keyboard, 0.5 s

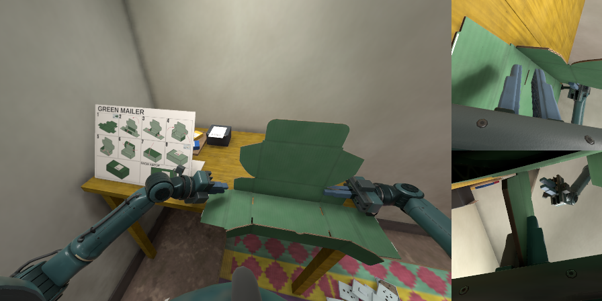R 340 402 332, -97 12 19, -19 0 -98, 4. L -11 407 347, 77 50 40, 54 -84 0, 14. Base. Camera 1243, 0 58 81, 100 0 0

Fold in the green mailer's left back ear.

R> x3 L> d19 f7 w52 q8
